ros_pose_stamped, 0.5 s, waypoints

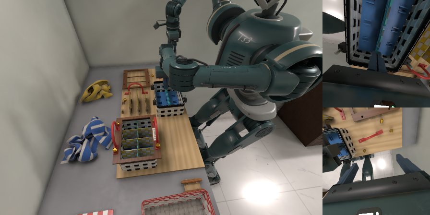R 297 -292 206, 0 0 -100, 0 -100 0, 110. L 351 -138 78, 0 -2 -100, 100 -1 0, 2. Base. Camera 474 541 614, -10 -69 -72, -99 14 0
right_pose: {position: {x: 0.2969, y: -0.2919, z: 0.2059}, orientation: {x: -1.000, y: 0.000, z: 0.000, w: 0.000}}
right_gripper: {position: 0.1100}
left_pose: {position: {x: 0.3508, y: -0.1377, z: 0.0776}, orientation: {x: 0.710, y: 0.705, z: -0.009, w: 0.006}}
left_gripper: {position: 0.0017}
base: {forward: 0.0000, left: 0.0000, turn_left: 0.000}

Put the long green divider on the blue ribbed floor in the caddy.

right_pose: {position: {x: 0.2969, y: -0.2919, z: 0.2058}, orientation: {x: -1.000, y: 0.000, z: 0.000, w: 0.000}}
left_pose: {position: {x: 0.3508, y: -0.1376, z: 0.0776}, orientation: {x: 0.710, y: 0.704, z: -0.012, w: 0.009}}
left_gripper: {position: 0.0197}
